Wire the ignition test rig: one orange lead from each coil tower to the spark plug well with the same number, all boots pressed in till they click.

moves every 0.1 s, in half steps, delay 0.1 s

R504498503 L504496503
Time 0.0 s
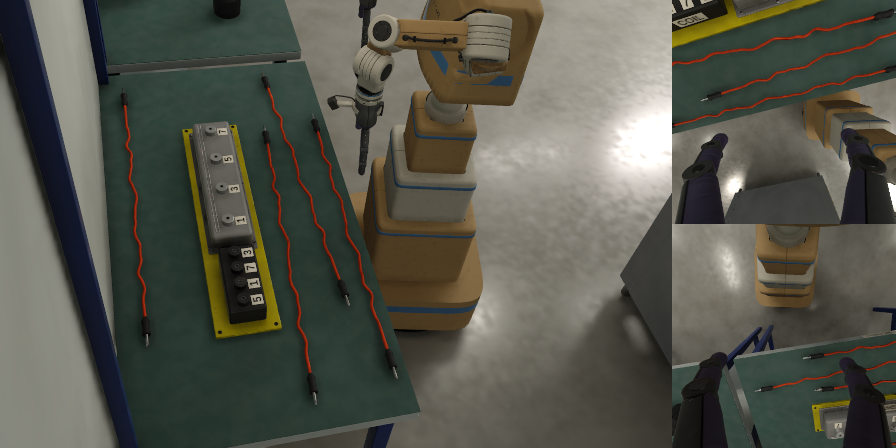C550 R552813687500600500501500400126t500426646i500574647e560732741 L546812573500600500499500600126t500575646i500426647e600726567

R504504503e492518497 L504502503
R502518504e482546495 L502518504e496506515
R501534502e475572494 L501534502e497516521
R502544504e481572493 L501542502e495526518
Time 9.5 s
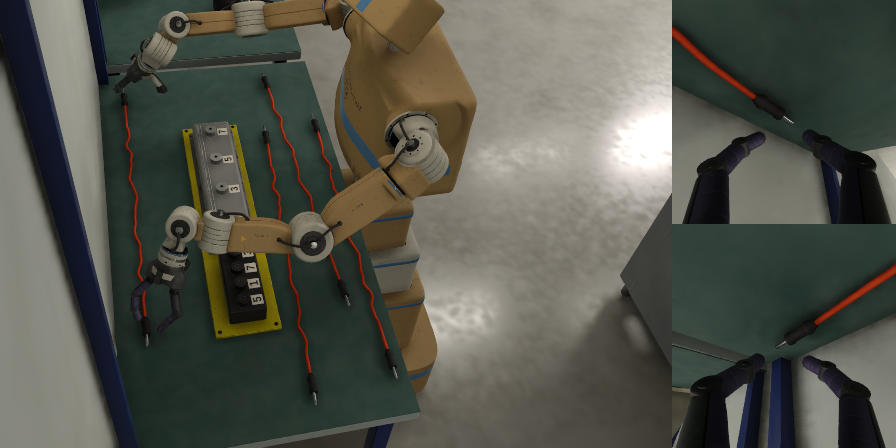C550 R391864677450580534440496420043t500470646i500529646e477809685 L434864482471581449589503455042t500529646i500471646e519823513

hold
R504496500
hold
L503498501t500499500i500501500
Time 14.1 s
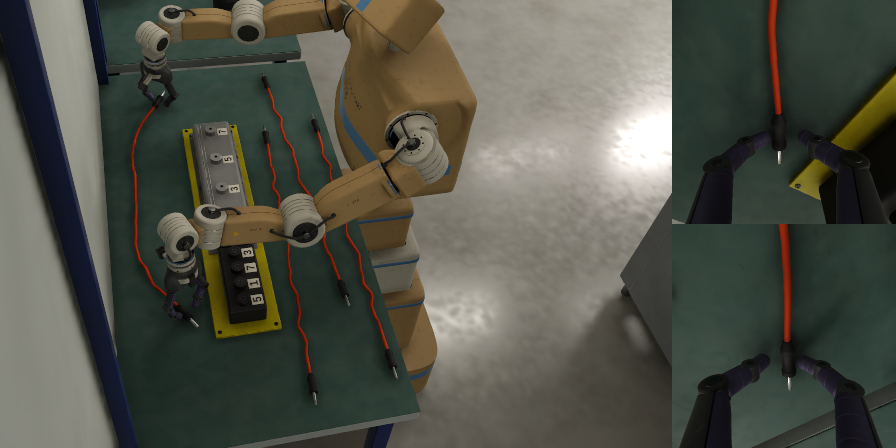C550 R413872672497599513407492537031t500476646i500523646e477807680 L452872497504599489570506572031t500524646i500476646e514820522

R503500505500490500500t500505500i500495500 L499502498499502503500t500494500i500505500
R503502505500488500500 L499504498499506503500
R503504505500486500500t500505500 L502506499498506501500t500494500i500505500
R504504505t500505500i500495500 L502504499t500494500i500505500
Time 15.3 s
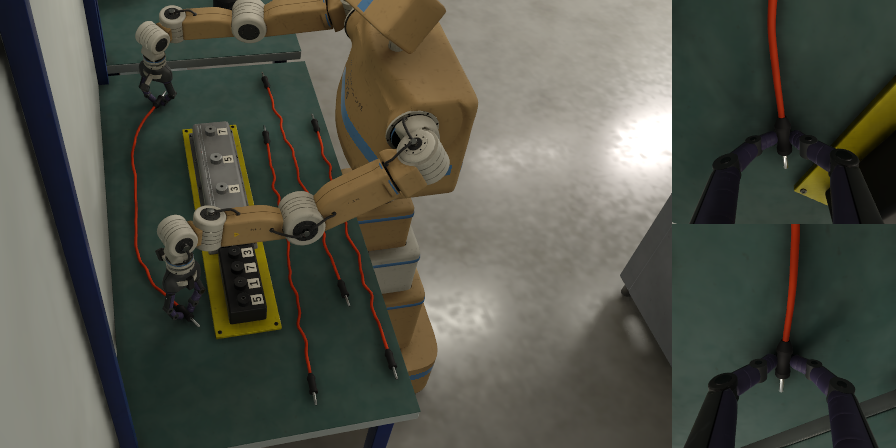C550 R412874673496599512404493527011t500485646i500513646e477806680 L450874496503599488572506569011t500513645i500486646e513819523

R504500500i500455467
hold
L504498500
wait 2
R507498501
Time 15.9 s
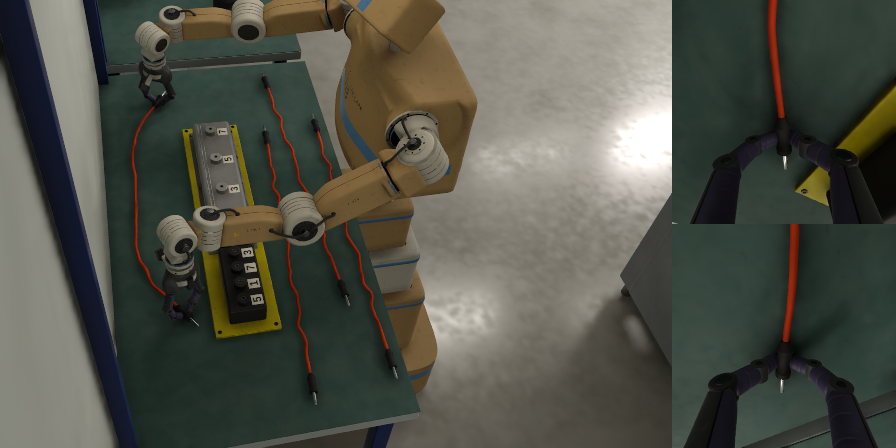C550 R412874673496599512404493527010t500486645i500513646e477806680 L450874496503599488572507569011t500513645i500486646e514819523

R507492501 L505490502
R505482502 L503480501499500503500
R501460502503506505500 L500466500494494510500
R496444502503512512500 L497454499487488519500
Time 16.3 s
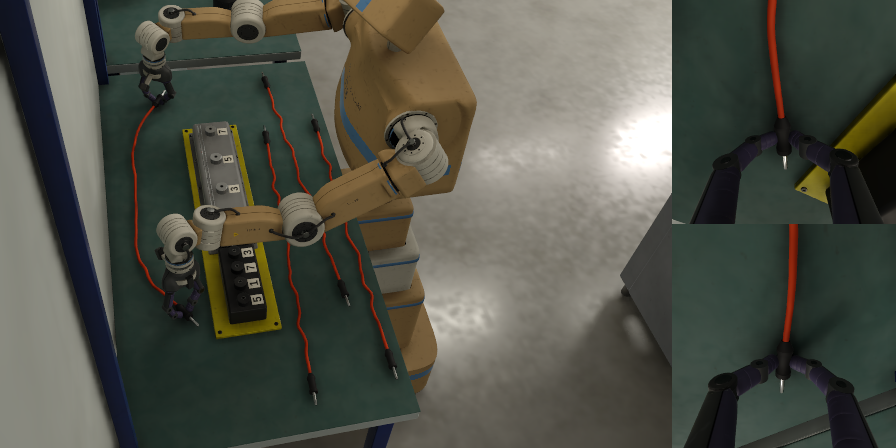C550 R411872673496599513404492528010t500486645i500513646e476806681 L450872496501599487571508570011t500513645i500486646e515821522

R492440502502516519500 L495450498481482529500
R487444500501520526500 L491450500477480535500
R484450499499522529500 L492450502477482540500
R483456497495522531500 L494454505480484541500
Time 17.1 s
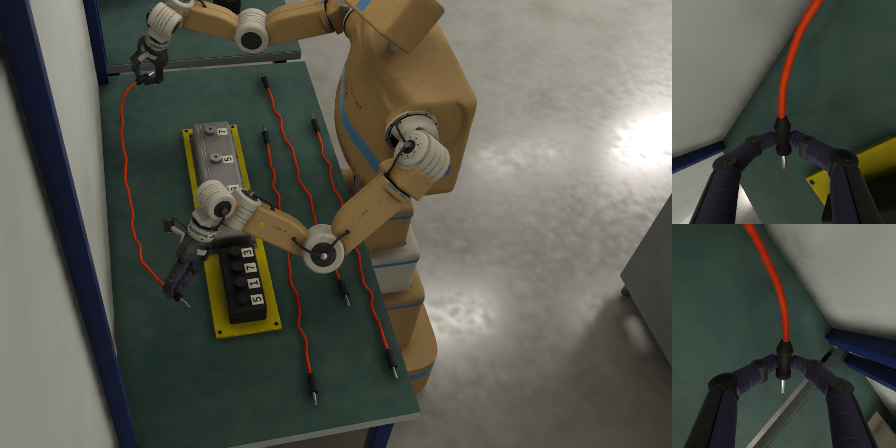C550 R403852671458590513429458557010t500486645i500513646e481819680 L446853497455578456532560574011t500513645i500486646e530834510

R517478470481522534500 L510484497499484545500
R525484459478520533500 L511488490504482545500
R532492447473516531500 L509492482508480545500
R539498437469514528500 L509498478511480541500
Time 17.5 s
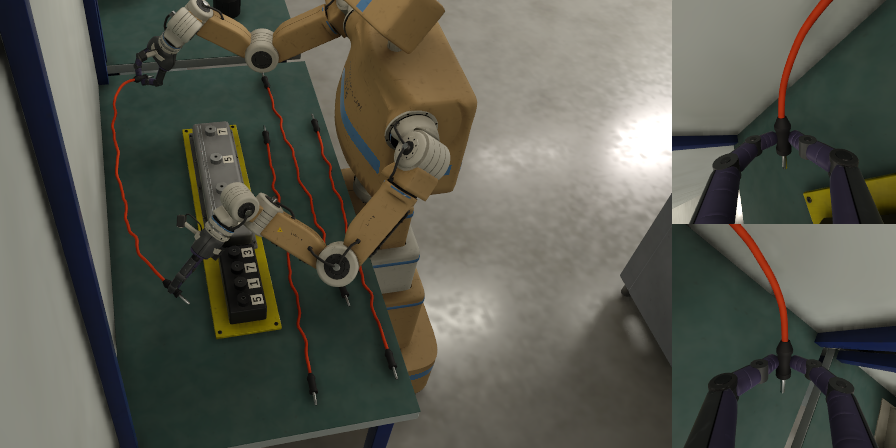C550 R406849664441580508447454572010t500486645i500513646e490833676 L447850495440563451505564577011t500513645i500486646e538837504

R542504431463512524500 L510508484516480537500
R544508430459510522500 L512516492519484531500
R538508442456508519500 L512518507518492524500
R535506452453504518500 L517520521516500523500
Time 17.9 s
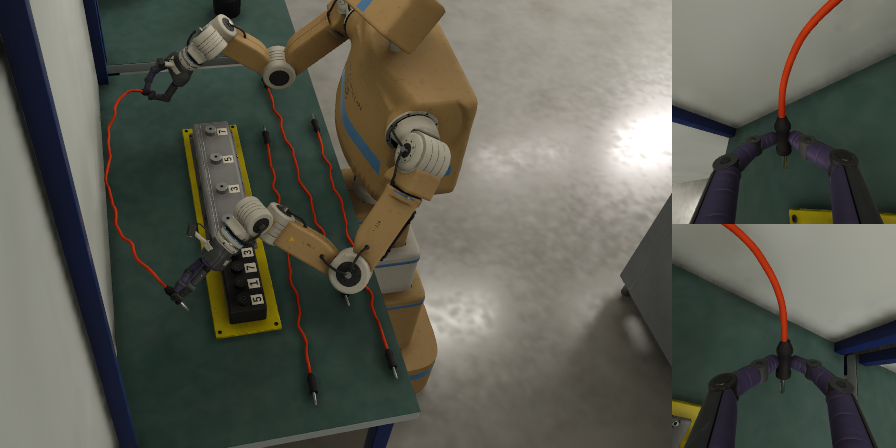C550 R414850649428569494462467586010t500486645i500513646e501844680 L448852492431553450480552583011t500513645i500486646e546845510

R535498463453496518500 L523512529513508527500
R541492469455490517500 L531500527510512531500
R550486469459484520500e561522581 L543486526508514536500
R562480468462480523500e574522580 L552474526508518540500
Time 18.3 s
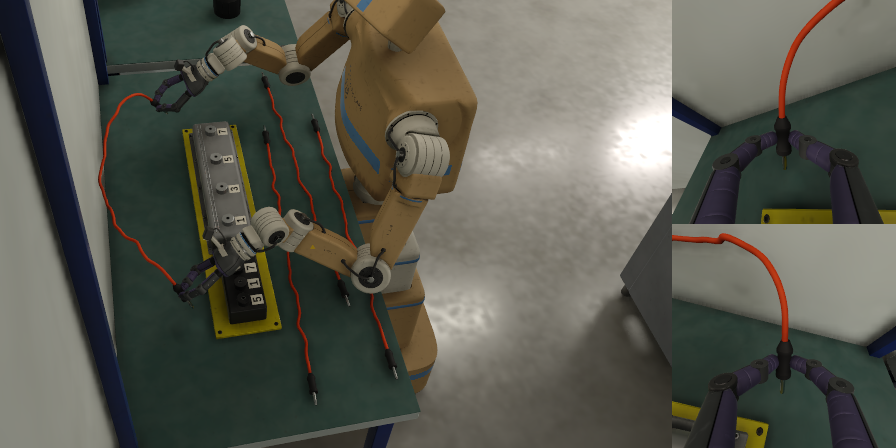C550 R423849639420551468460495592010t500486645i500513646e512850695 L454853498417540461476538590011t500513645i500486646e564856519

R573478472468478526500 L559466530510524540500
R578478473474478528500 L564466536516530537500
R583480478480480527500 L566470541520534533500
R579486484485486525500t500531482i500455466 L564476545523536524500
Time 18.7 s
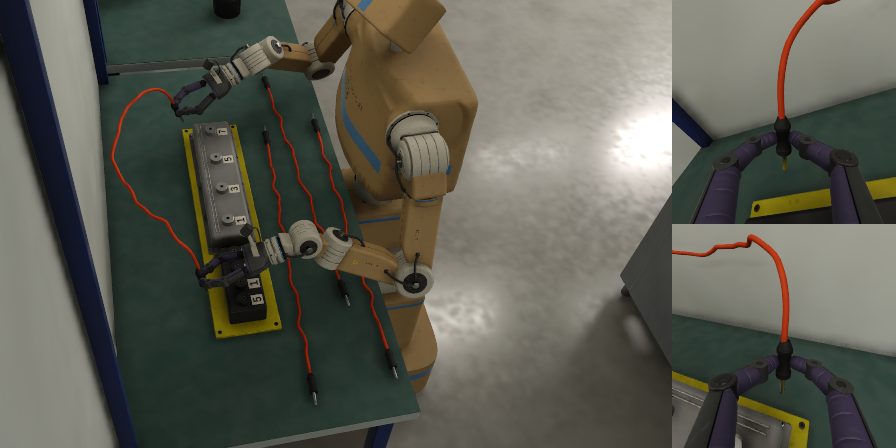C550 R437845633420531449448504585010t500486645i500513646e532855704 L465847504405522478483524596011t500513645i500486646e589853512

R570490493491490522500 L557480546523536516500
R557494499493494519500 L547486542522532509500
R545496501495498513500 L537490535520528504500
R532498502498500510500 L528492526516522501500
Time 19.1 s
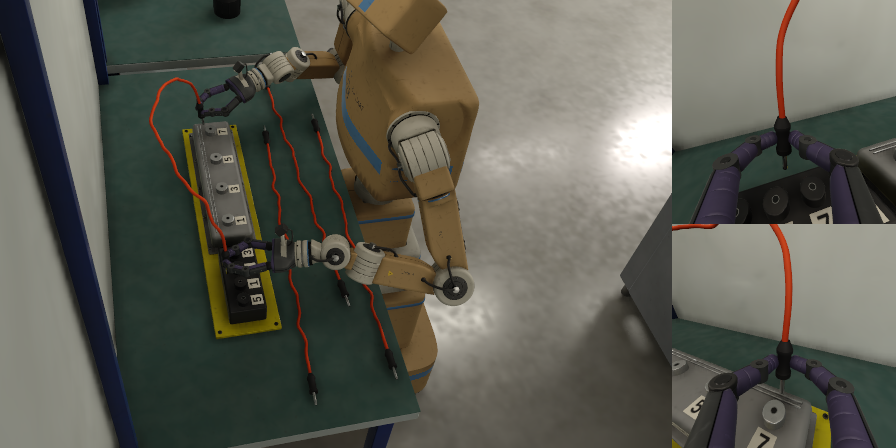C550 R452843631420516442442502581010t500486645i500513646e550857704 L477844514401513504505507600011t500513645i500486646e602843502

R521500501 L519494517512514501500
R512500503500500504500 L512494512507510501500
R507498501 Lt500469482i500545467
hold
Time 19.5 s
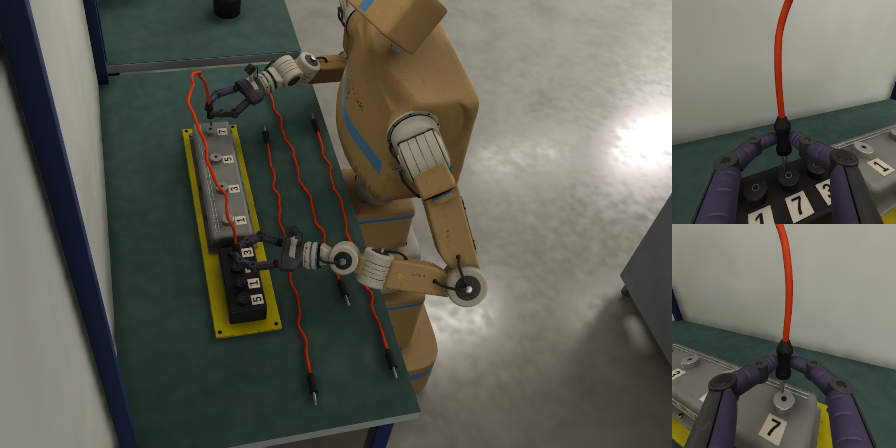C550 R455843631419513442442500581010t500486645i500513646e554857703 L480843517402513515515500599011t500513645i500486646e604839498

hold
hold
hold
R502498504
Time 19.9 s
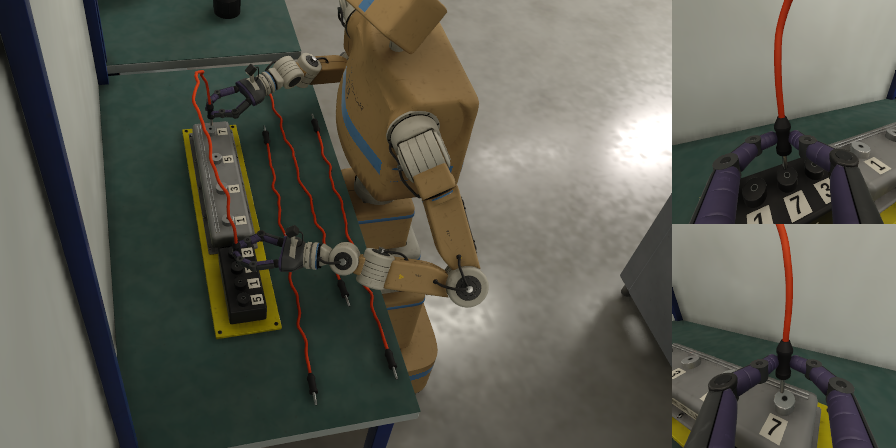C550 R455843631419513442442500581010t500486645i500513646e554857703 L480843517402512515515500599011t500513645i500486646e604839498

R497498504
R497498504 L499496503
hold
hold
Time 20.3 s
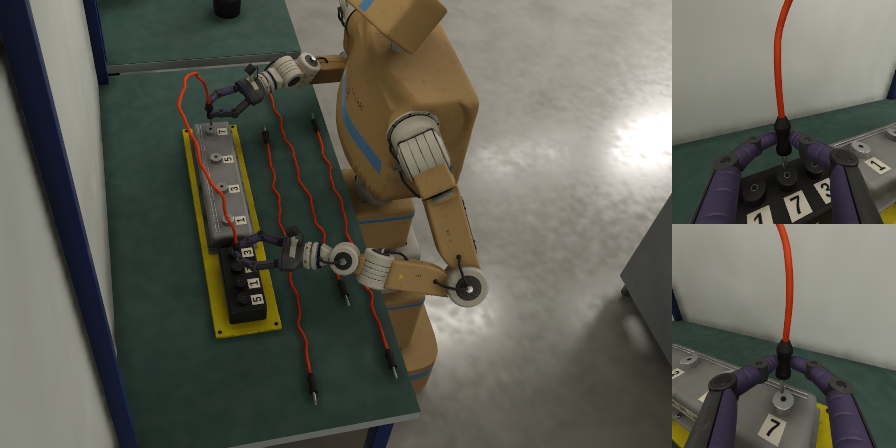C550 R455843631419513442442500581010t500486645i500513646e554857703 L480843517402512515515500599011t500513645i500486646e604839498

hold
hold
hold
hold
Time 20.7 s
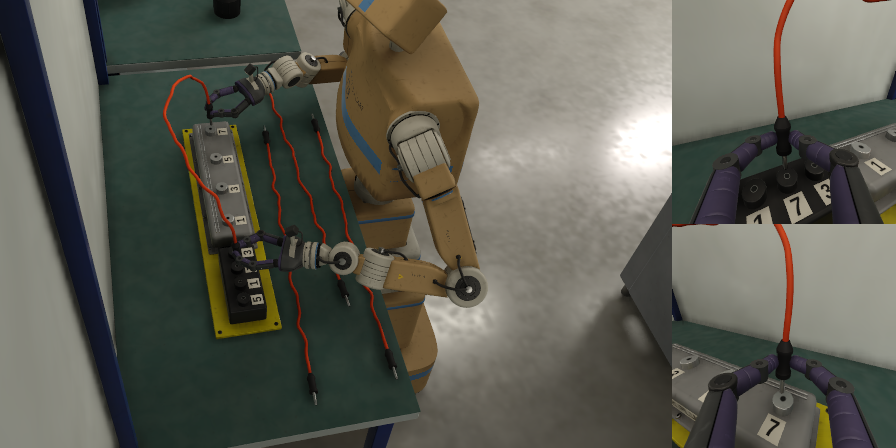C550 R455843631419513442442500581010t500486645i500513646e554857703 L480843517402512515515500599011t500513645i500486646e604839498

R501498502
hold
hold
hold
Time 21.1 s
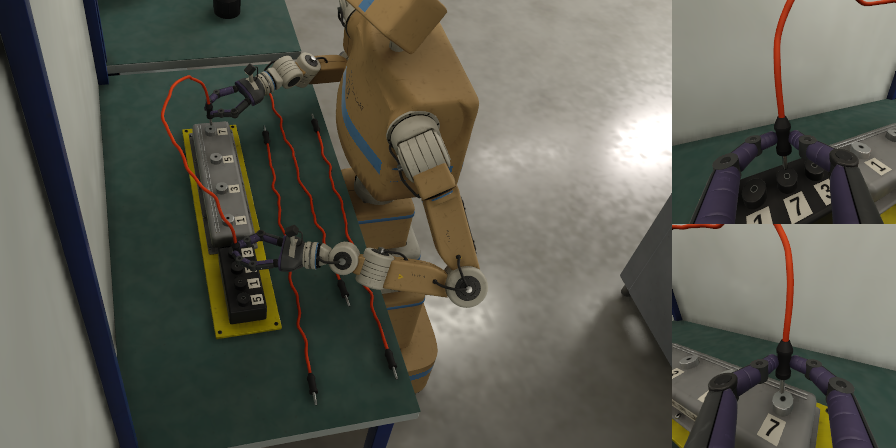C550 R455843631419513442442500581010t500486645i500513646e554857703 L480843517402512515515500599011t500513645i500486646e604839498

hold
hold
hold
hold
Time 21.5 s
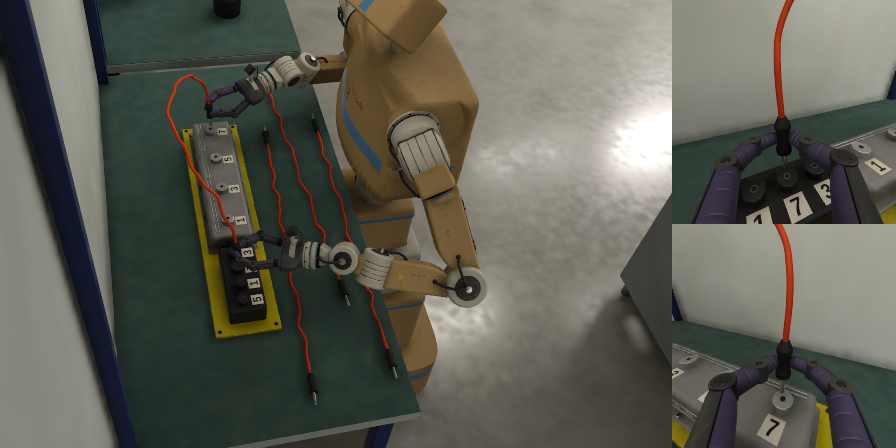C550 R455843631419513442442500581010t500486645i500513646e554857703 L480843517402512515515500599011t500513645i500486646e604839498

hold
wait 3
R501502502 L502502504
R499506503 L503506505
R499510503 L503508505
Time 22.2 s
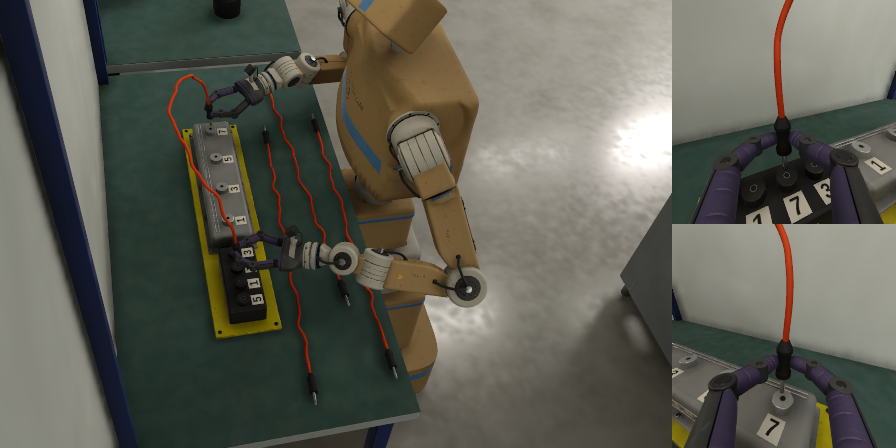C550 R454844631419513442442500581010t500486645i500513646e554857703 L480844518402512515515500599011t500513645i500486646e604839499

R499510503 L502510504
R501510502 L503510501
R501510502 L503510501
R501514502t500530482i500454465 L502512504
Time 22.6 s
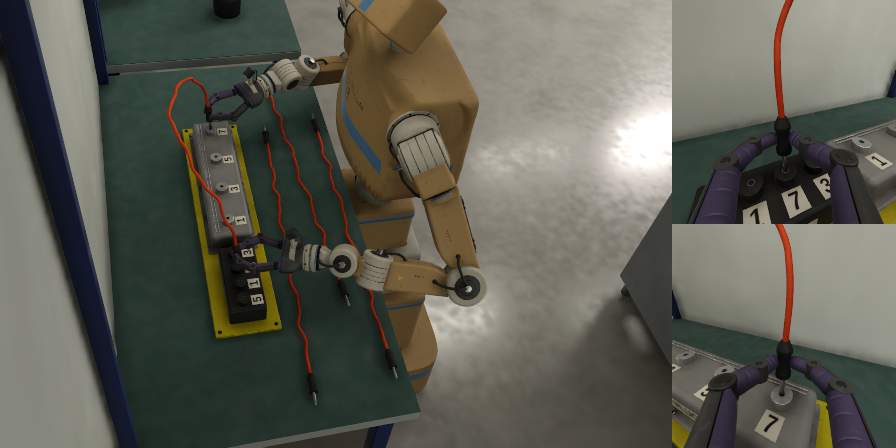C550 R454846631419513442442500581010t500486645i500513646e555857703 L480846518402512515515500599011t500513645i500486646e605840500

R503514501 L502512504
R504508503 L503508501t500470482i500545466
L503502501
hold
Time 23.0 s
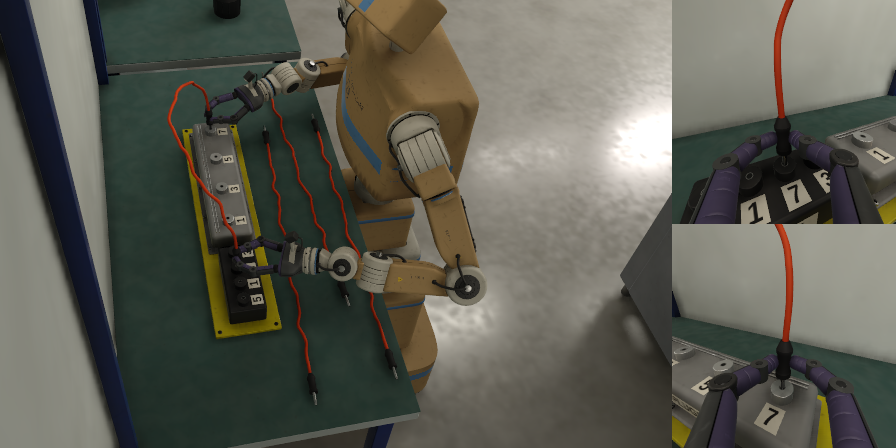C550 R454849631419513442442500581010t500486645i500513646e556857703 L480849518402512515515500599011t500513645i500486646e605841501

hold
hold
hold
hold
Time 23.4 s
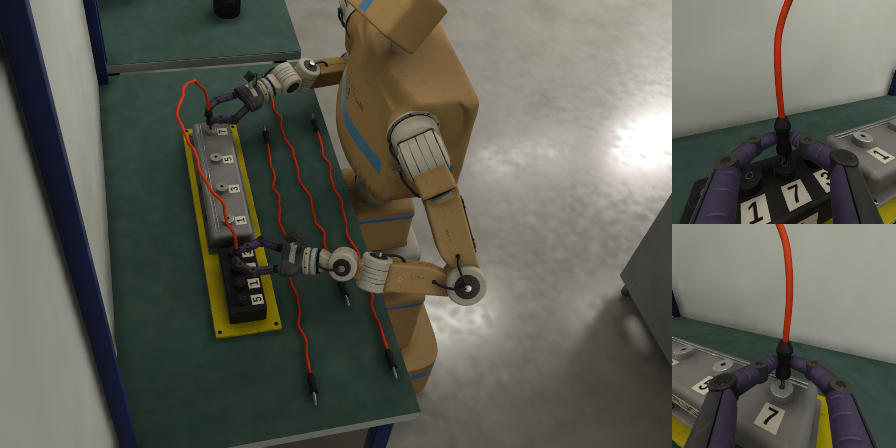C550 R454849631419513442442500581010t500486645i500513646e556857703 L480849518402512515515500599011t500513645i500486646e605841501

hold
hold
R503508501 L504506503
R503518501 L504516503
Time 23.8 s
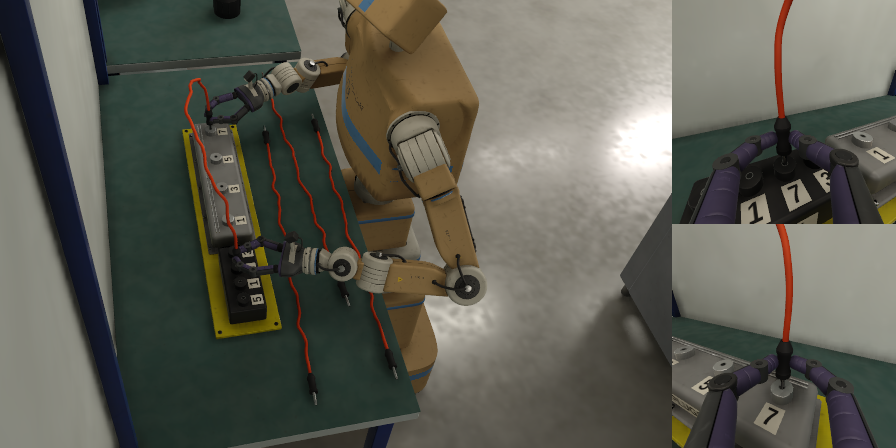C550 R454849631419512442442500581010t500486645i500513646e556857703 L480849518402512515515500599011t500513645i500486646e605841502

R504524503 L504524503e501504506
R503528501 L502528504e501504506
R503528501 L502526504e502506508
R503532501 L502530504e502508508
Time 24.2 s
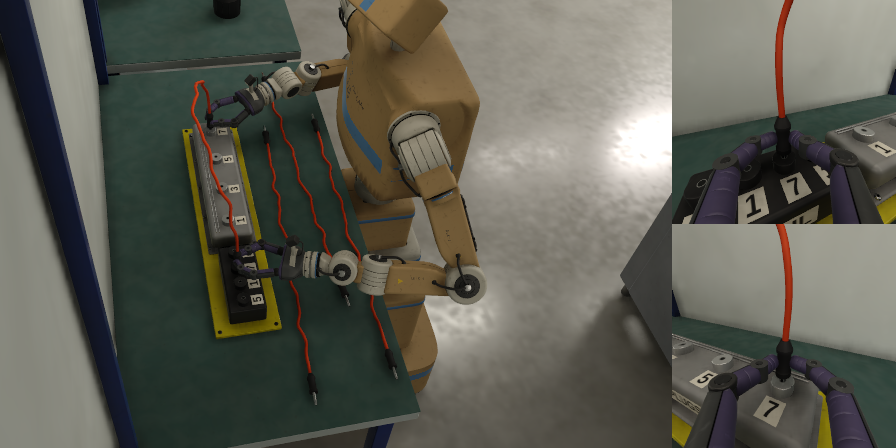C550 R455853631419511442442500581010t500486645i500513646e558856702 L480853518402511514514500599011t500513645i500486646e605842503

R500528500 L501530502
R500524500 L501526502
hold
Rt500532481i500456468 Lt500468480i500544469
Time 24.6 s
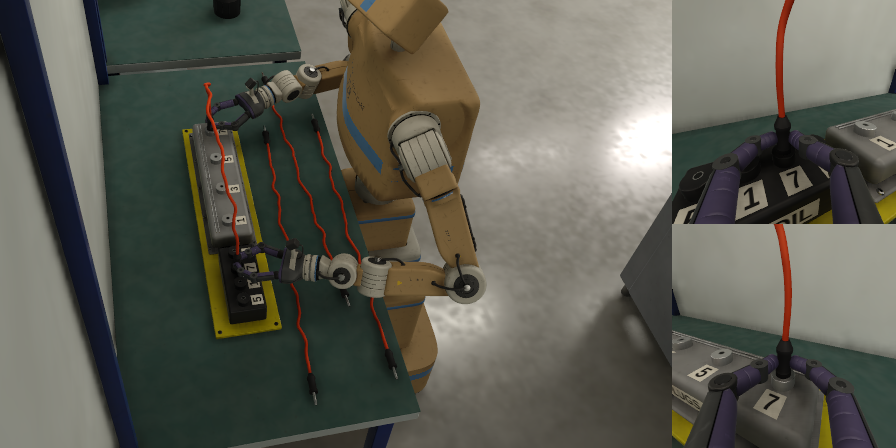C550 R455854631419510442442500581010t500486645i500513646e558857702 L480854518402510514514500599011t500513645i500486646e605843504

R500512500 L501510502
R500502500 L501500502
R500496500 L501496502
R501492502 L501492502
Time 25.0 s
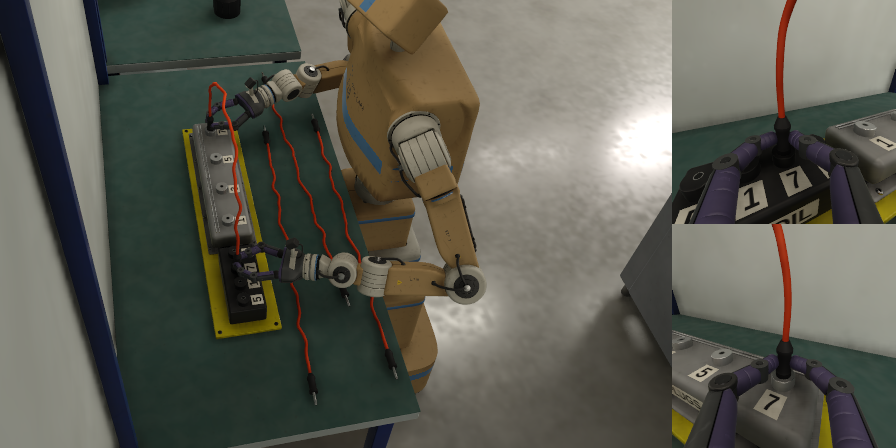C550 R455854631419512442442500581010t500487645i500513646e558857702 L480854518402512514515500599010t500513645i500486646e605843503

hold
L503492501
L504492503
hold
hold
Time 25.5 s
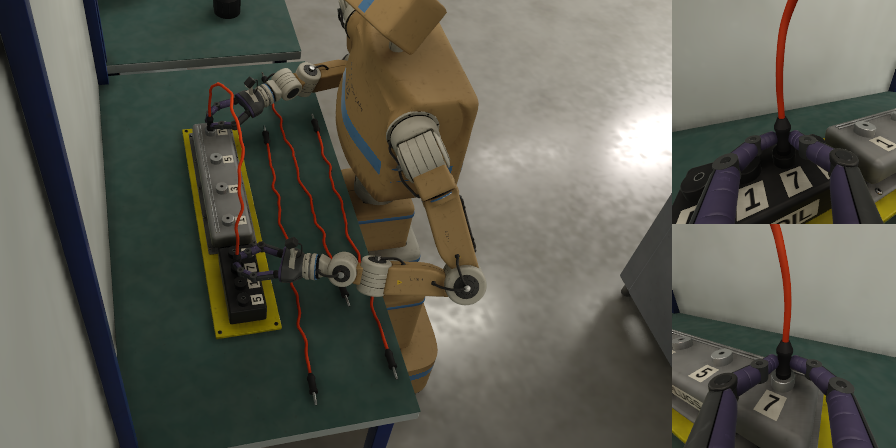C550 R455854631419513442442500581010t500486645i500513646e558857702 L480854518402513514515500599010t500513645i500486646e605842503

hold
hold
hold
hold
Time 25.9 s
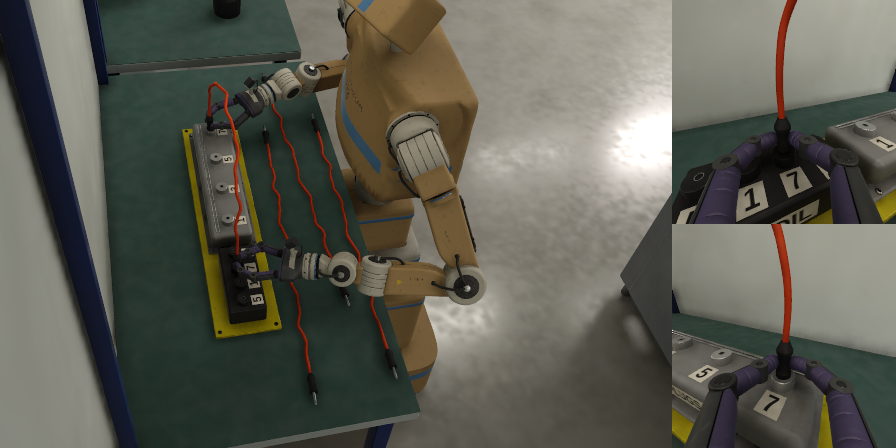C550 R455854631419513442442500581010t500486645i500513646e558857702 L480854518402513514515500599011t500513645i500486646e605842503

hold
hold
hold
hold
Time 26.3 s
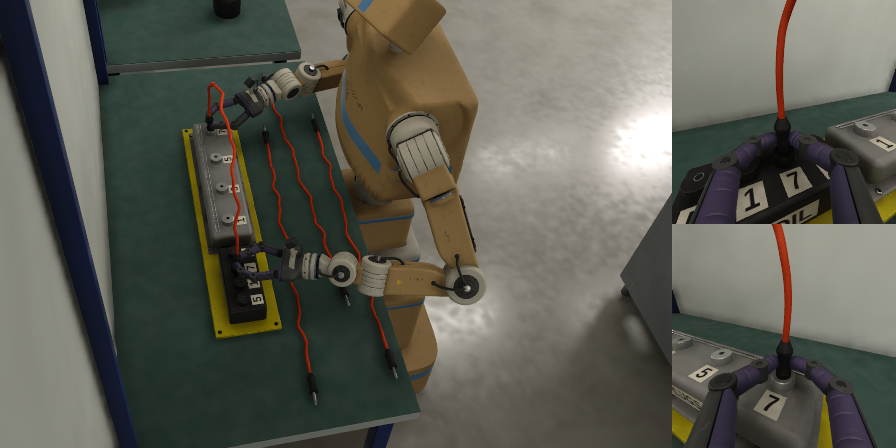C550 R455854631419513442442500581010t500486645i500513646e558857702 L480854518402513515515500599011t500513645i500486646e605842503

hold
Rt500522489i500468482 Lt500478488i500532482
Rt500505498i500491497 Lt500495498i500509497
Rt500499500i500501500 Lt500501500i500499500
Rt500497500i500503500 Lt500503500i500497500
Rt500494500i500506500 Lt500507500i500494500
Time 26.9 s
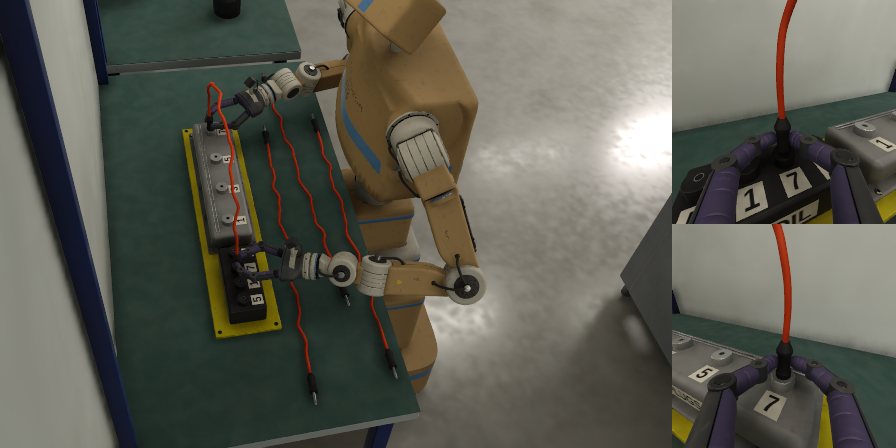C550 R455853631419512442442500581016t500484646i500516647e558857702 L480853518402512515515500599016t500515646i500483647e606842503

Rt500490500i500509500 Lt500510500i500492500
Rt500493500 Li500494500
Ri500504500 Lt500504500i500497500
hold
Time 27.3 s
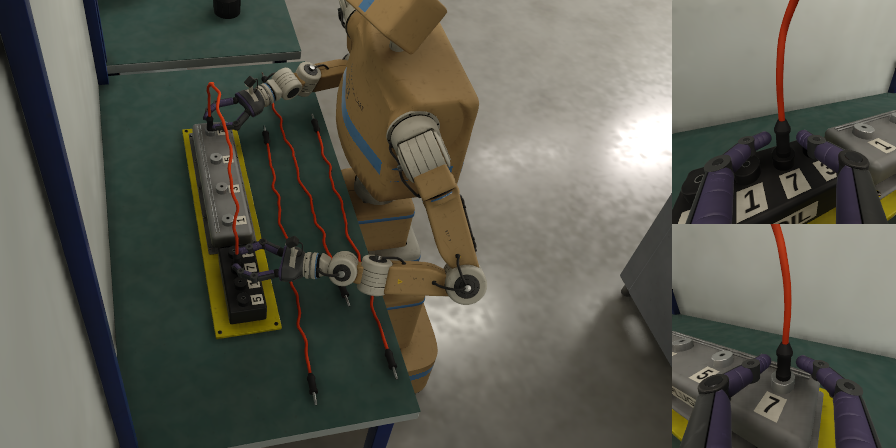C550 R455853631419512442442500581032t500475646i500524647e558857702 L480853518402512515515500599032t500525646i500476646e605842503

L503498501
R504496503 L504496500
R507494505 L507494501
R513492509 L515492499
R521488516 L526488499
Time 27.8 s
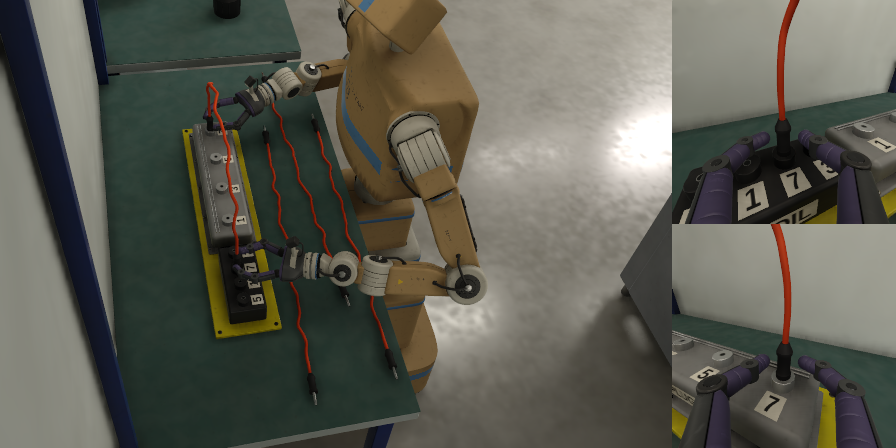C550 R455853632419513442442500581032t500475646i500524647e559856703 L481853518402512515515500599032t500525646i500476646e607841502

R530486521 L537484498
R534482524 L540482496
R530484521i500498499 L536482496t500499500i500502500
R521488516t500504499i500493498 L526486499t500496499i500507498
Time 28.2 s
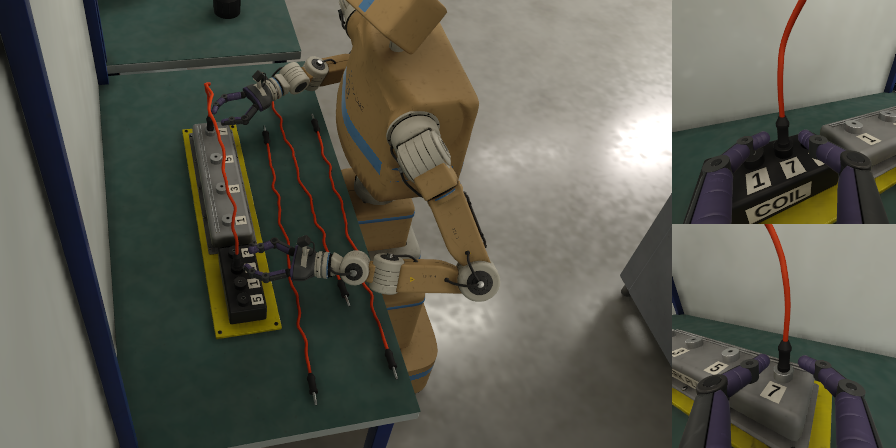C550 R462850636419513442442500581032t500475646i500524647e565853708 L489850517402513515515500599032t500525646i500476646e614836502

R512492512t500500501i500499500 L515490499t500500501i500501500
R505496506t500500501i500502501 Lt500501501i500498501
hold
L501498502
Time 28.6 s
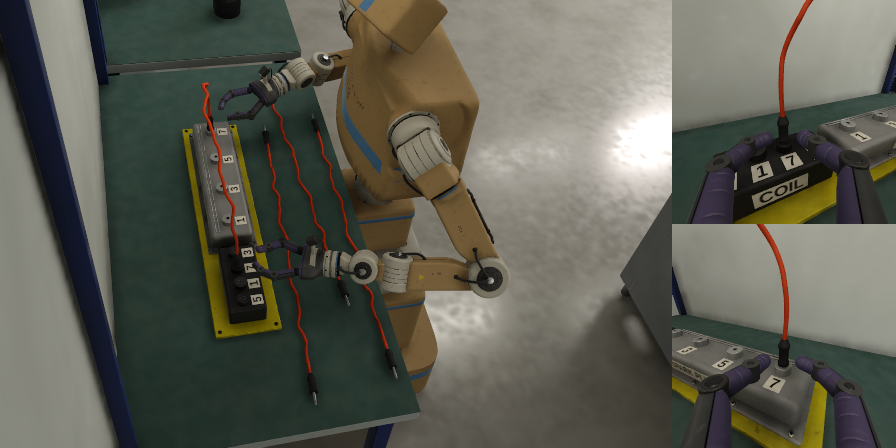C550 R464849638419513442442500581030t500476646i500522646e566852710 L491849517402512515515500599030t500524646i500478647e616834502

hold
hold
hold
B498505501
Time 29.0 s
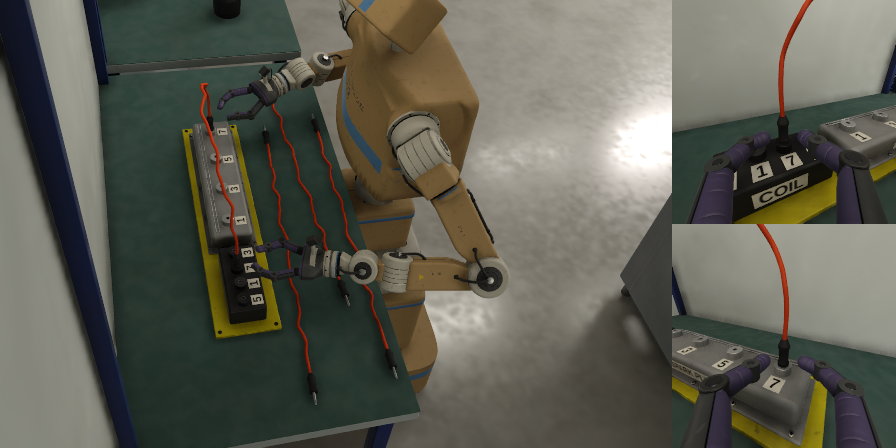C550 R464849638419513442442500581031t500476646i500523647e566852710 L491849517402512515515500599031t500524646i500477647e616834502

B494515502
B490527503
B487536504
B484542505
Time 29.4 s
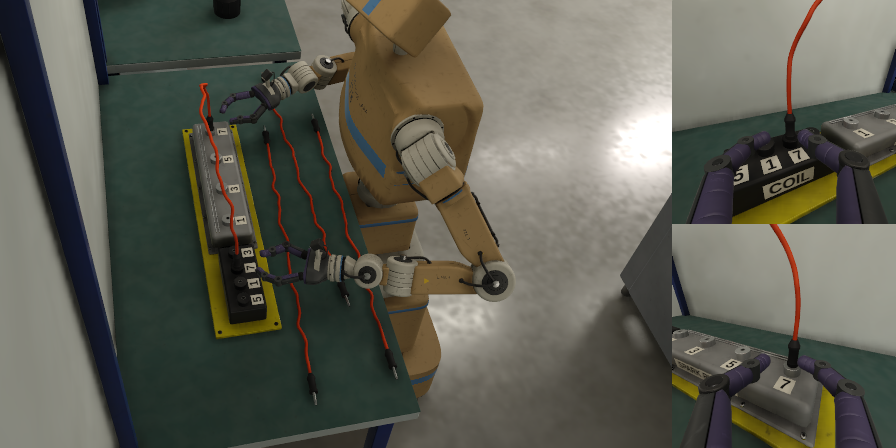C550 R468849630420512442441500581031t500476646i500524647e571852700 L496849509402512514514500599031t500524646i500477647e623834493

B483544505
B484542504
B486537504
B490527503
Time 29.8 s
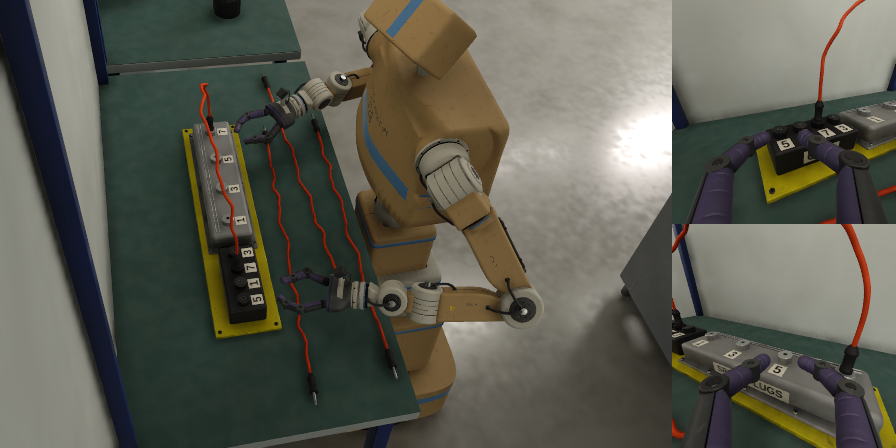C550 R479849612420513441440500580031t500476646i500524647e580852685 L509849492402512513513500599031t500524646i500477647e635834478

B494514502
hold
hold
hold
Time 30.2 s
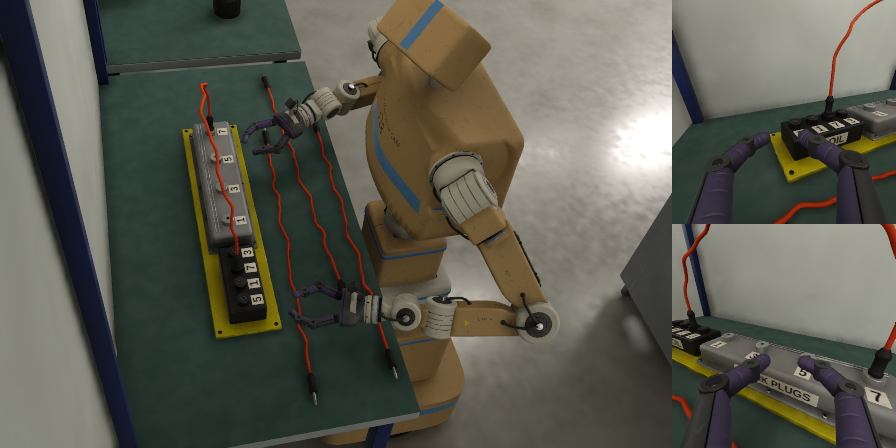C550 R482849608421513440440500580031t500476646i500524647e582852682 L512848487402512512512500599031t500524646i500477647e637834475

hold
hold
hold
hold
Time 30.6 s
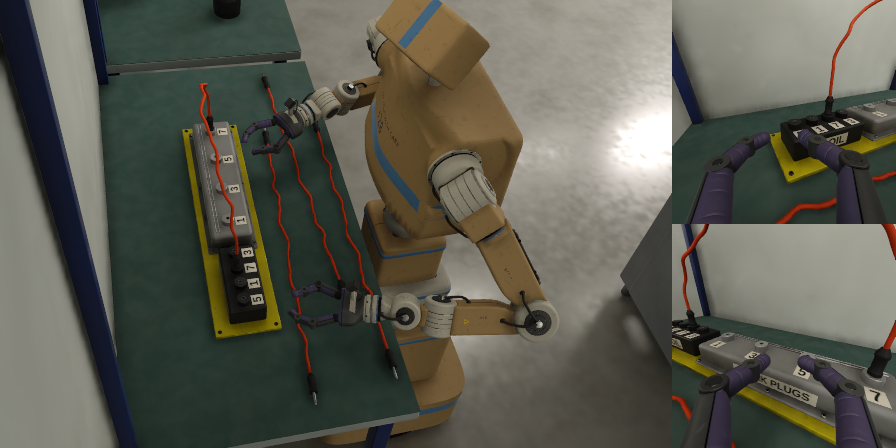C550 R482849607421513440440500580031t500476646i500524647e582852682 L512849487402512512512500599031t500524646i500477647e637834475

L501496502
R501492502e500494500 L501490502e500496504
R501480502e498482501 L501480502e501488506
R501468502e498470501 L501470502e500478509
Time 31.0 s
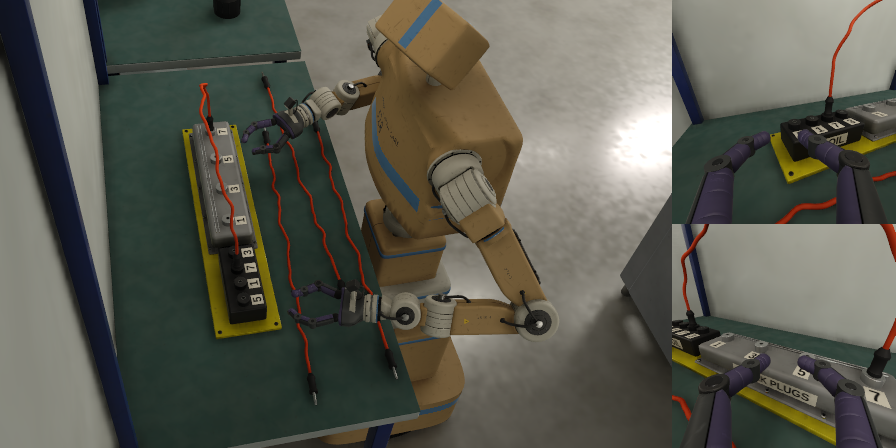C550 R482847607421513440440500580031t500476646i500524647e582850682 L512847487402512512512500599031t500524646i500477647e637833476

R501460502e498462501 L501460502e502468508
R501452502e498458501 L501450502e501462506
R503444501e495456503 L501442502e501458502
R503448501e497458504 L501446502e501460502
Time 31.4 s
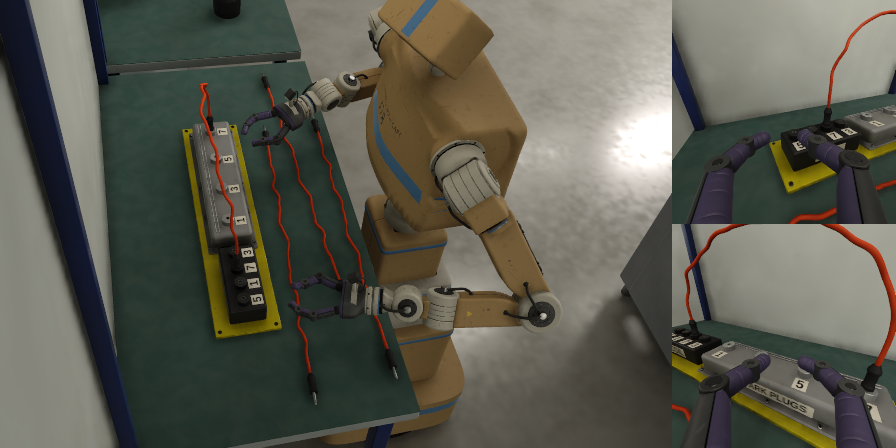C550 R482837607421512440440500580031t500476646i500524647e581842683 L512837487401512512512500599031t500524646i500477647e637825477

R501456502e498460501 L501456502e502462504
R501458502e498458501 L501456502e500462504
R501456502e498458501 L502456499e500462504
R501458502e500460500 L502458499e500462504
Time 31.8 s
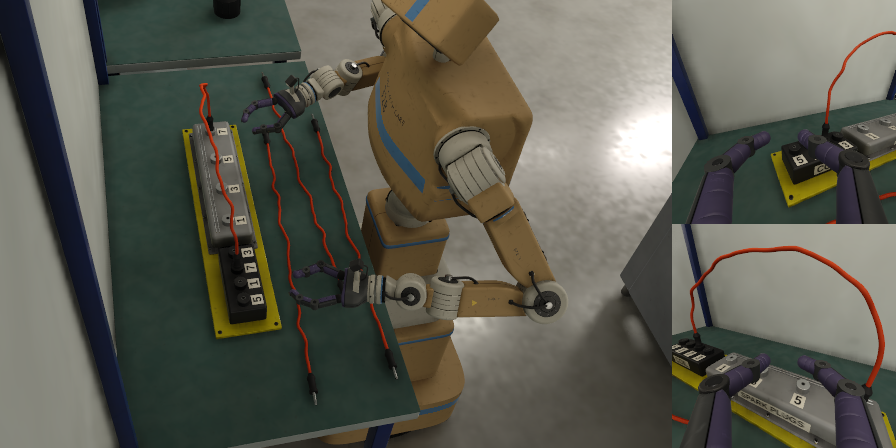C550 R482828607421513440440500580031t500476646i500524647e581833683 L512828487402512512512500599031t500524646i500477647e638817478

R501458502e500460500 L501458502e500462504
R501460502e500458500 L501458502e500462504
R501458502e500458500 L501456502e500462504
R501456502e500458500 L501456502e499460503
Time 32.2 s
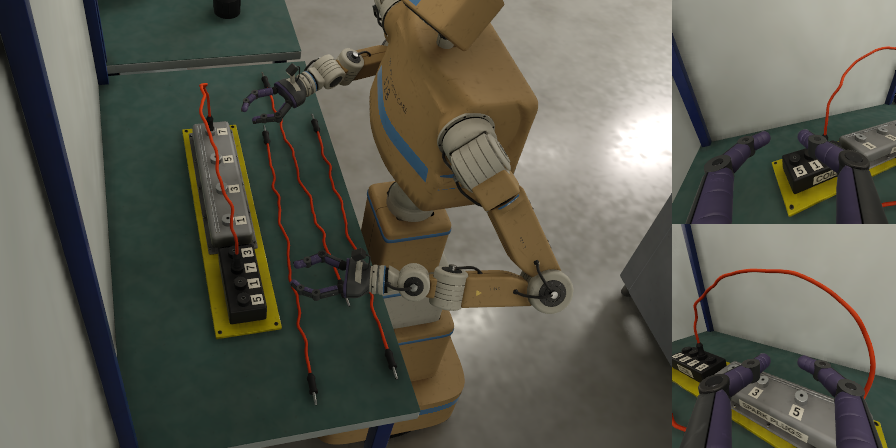C550 R482820607421513440440500580031t500476646i500524647e581824683 L512820487402512512512500599031t500524646i500477647e638809479

R501454502e498458501 L501452502e499460503
R501456502e498458501 L501454502e499462503
R501454502e498458501 L501454502e500460504
R503456501e500458500 L501458502e500460504
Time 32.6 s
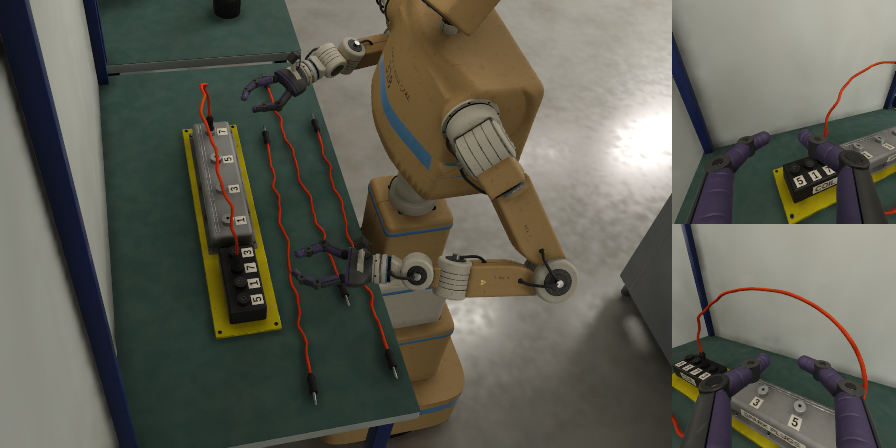C550 R482811608421513440440500580031t500476646i500524647e581815683 L512811487402512512512500599031t500524646i500477647e638800479

R502458499e500458500 L501458502e500462504
R501458502e500458500 L501456502e501462506
R501462502e502458499 L501460502e499464507
R501472502e504460498 L501470502e501468511
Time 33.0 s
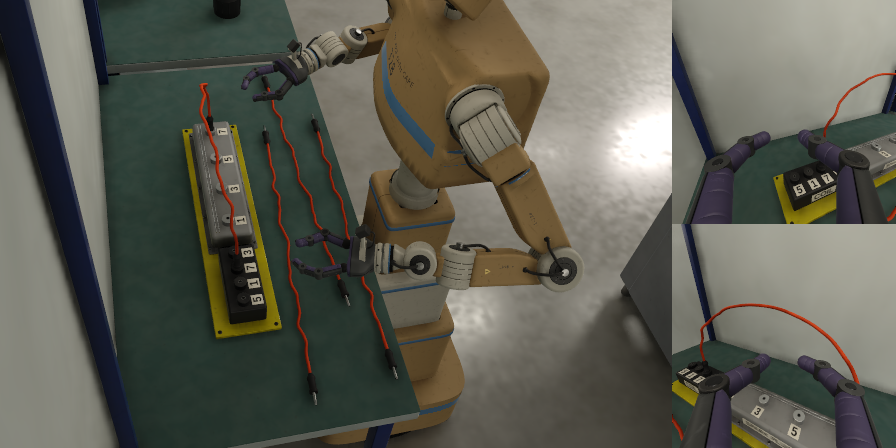C550 R482802607421513440440500580031t500476646i500524647e581806683 L512801487401512512512500599031t500524646i500477647e637792480

R501482502e502474499 L501482502e500480509
Le500494504
hold
hold
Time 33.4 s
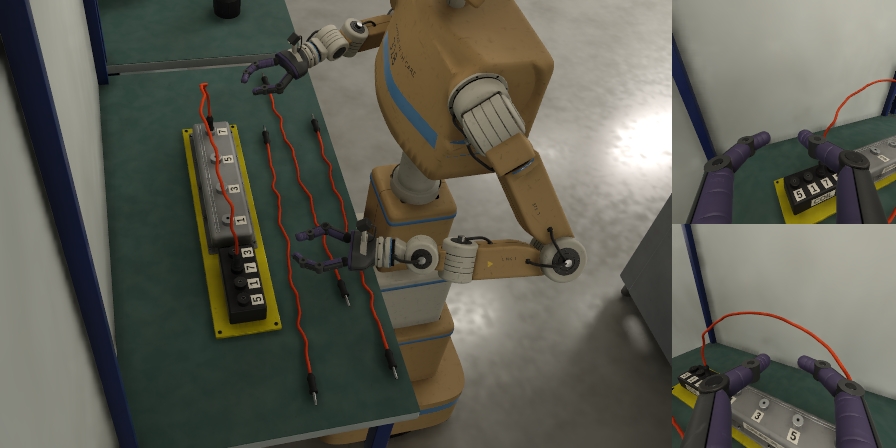C550 R482800607421513440440500580031t500476646i500524647e582803683 L512799487401512512512500599031t500524646i500477647e637790482

hold
R502506499504500500500 L502508504495498498500
R504518494511502499500 L500522509489496496500
R505536491519504498500 L498540514480492490500
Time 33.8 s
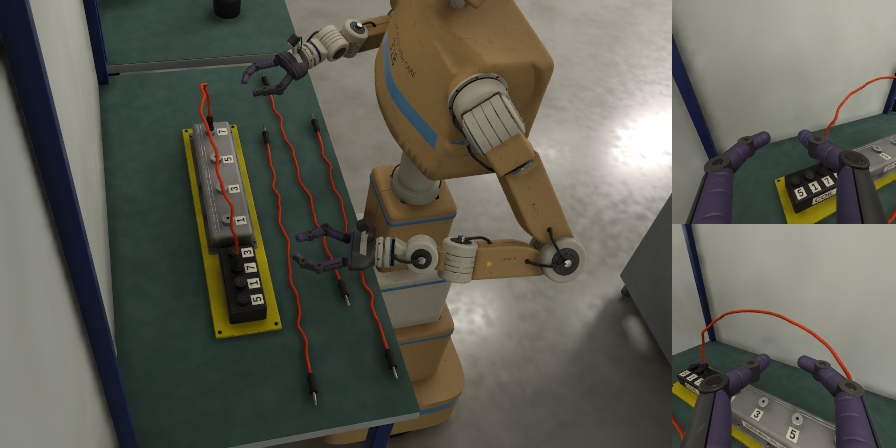C550 R482803606420516442441496580031t500476646i500524647e582803682 L512803488402515509510505599031t500524646i500476647e637791483

R506550490527504496500 L496554515469490486500
R506560490533504495500 L494564514462490481500
R506566490539502494500 L494572514458492473500
R506566495541498493500 L494572512458494469500
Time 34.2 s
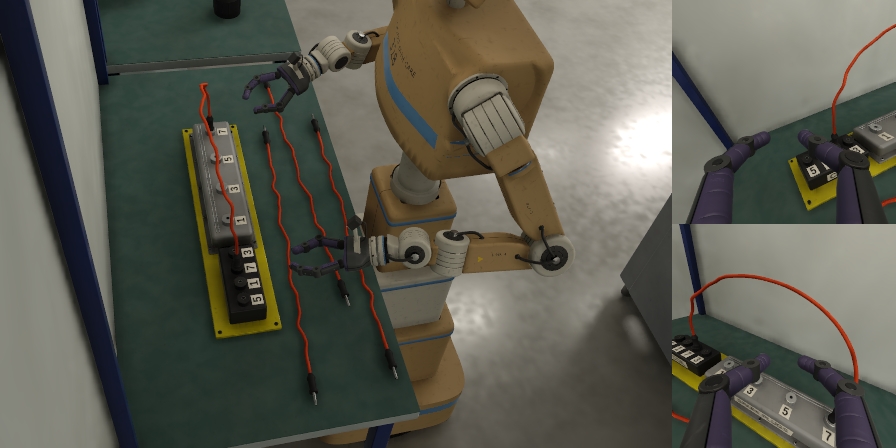C550 R483815605420530449442480579031t500476646i500524647e586806673 L511816490404529498506528596031t500524646i500476647e634798493

R507566497541496489500 L494570512459498466500
R507564501540494487500 L494568510462504463500
R510560502540490485500 L495566507466508461500
R510558506541488483500 L495564503469512459500
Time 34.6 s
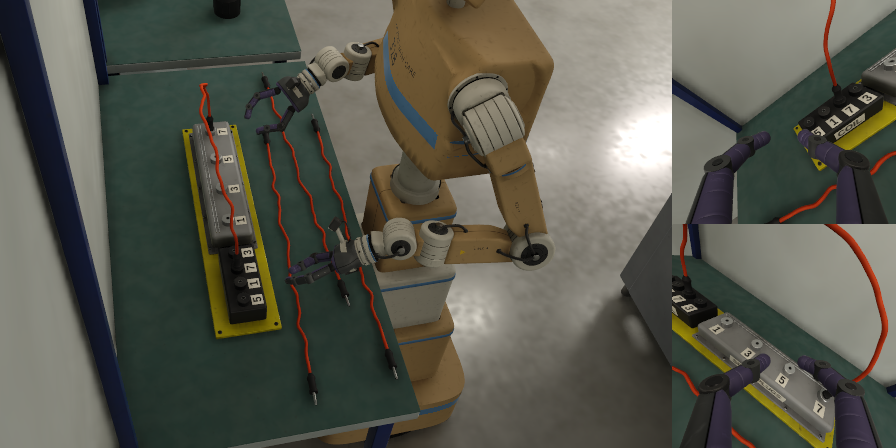C550 R485832605427554458434461565031t500476646i500524647e585807666 L510834492416553488521552583031t500524646i500476647e628803500

R511556510540486481500 L495564503472514456500
R512552516539484479500 L497562493474514455500
R511550523538484477500 L498560486476514454500
R508546530538484477500 L501552475477514456500
